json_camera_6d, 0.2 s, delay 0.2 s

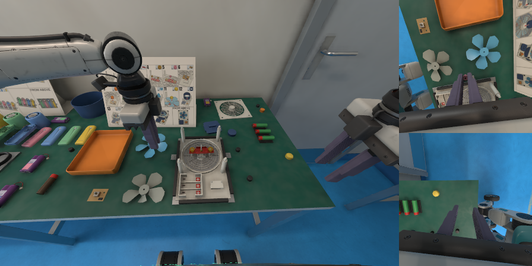R 328 91 340, 0 69 72, -12 71 -69, 40. L -146 32 434, -1 70 71, 1 -71 70, 12. Base. Head -1 46. Camera 445, 0 -69 -72
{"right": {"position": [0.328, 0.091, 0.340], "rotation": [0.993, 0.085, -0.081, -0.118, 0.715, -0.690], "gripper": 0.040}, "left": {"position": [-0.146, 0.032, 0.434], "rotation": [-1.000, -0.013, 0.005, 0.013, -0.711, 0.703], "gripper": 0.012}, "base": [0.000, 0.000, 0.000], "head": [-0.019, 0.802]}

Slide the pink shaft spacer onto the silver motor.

{"right": {"position": [0.328, 0.091, 0.340], "rotation": [0.993, 0.087, -0.080, -0.118, 0.715, -0.689], "gripper": 0.040}, "left": {"position": [-0.037, 0.022, 0.446], "rotation": [-1.000, 0.020, -0.012, -0.022, -0.715, 0.699], "gripper": 0.000}, "base": [0.000, 0.000, 0.000], "head": [-0.019, 0.802]}
